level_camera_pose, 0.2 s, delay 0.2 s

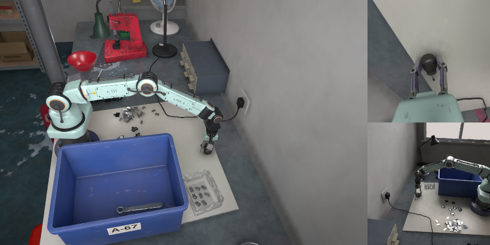R 157 837 668, 0 100 0, -99 0 -10, 33. Camera 858, 5 71 70, 100 -7 0
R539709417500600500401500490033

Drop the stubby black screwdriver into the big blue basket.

R538696415500600500401500490000
